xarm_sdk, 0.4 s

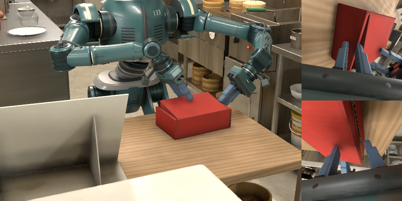R 479 24 94, 17 53 -83, -96 -10 -26, 50. L 521 154 71, 10 -76 -65, 7 -64 76, 15. Base. Camera 1891 -652 680, -87 34 -36, 36 93 0
right.set_servo_cartesian([479.1, 23.8, 93.9, -162.6, 29.2, -75.5])
right.set_gripper_position(385)
left.set_servo_cartesian([521.0, 154.1, 70.9, 130.3, -0.8, 7.0])
left.set_gripper_position(116)
base.move(0.0, 0.0, 0.0)

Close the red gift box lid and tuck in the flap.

right.set_servo_cartesian([476.8, 23.6, 80.0, -162.8, 29.3, -75.6])
right.set_gripper_position(383)
left.set_servo_cartesian([524.9, 168.9, 99.3, 132.5, 0.3, 6.3])
left.set_gripper_position(108)
base.move(0.0, -0.1, 0.0)
